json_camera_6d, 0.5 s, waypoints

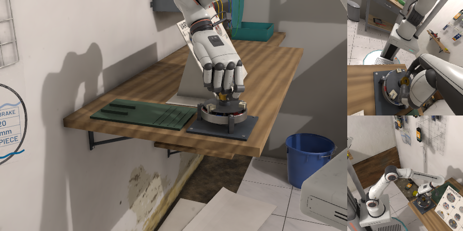R 140 -45 1166, 3 93 38, 46 32 -83, 13, tips 23 42 154, 25 89 156, 9 64 89, -15 61 80, -31 59 72. Base. Camera 473, -1 -93 -37
{"arm": {"position": [0.140, -0.045, 1.166], "rotation": [0.885, -0.200, 0.420, 0.464, 0.319, -0.826], "gripper": 0.013, "thumb": [0.023, 0.042, 0.154], "index": [0.025, 0.089, 0.156], "middle": [0.009, 0.064, 0.089], "ring": [-0.015, 0.061, 0.080], "little": [-0.031, 0.059, 0.072]}, "base": [0.000, 0.000, 0.000]}

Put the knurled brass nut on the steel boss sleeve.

{"arm": {"position": [0.139, -0.046, 1.167], "rotation": [0.982, -0.085, 0.170, 0.190, 0.358, -0.914], "gripper": 0.000, "thumb": [0.025, 0.051, 0.150], "index": [0.026, 0.080, 0.152], "middle": [0.009, 0.064, 0.089], "ring": [-0.015, 0.061, 0.079], "little": [-0.030, 0.059, 0.072]}, "base": [0.000, 0.000, 0.000]}
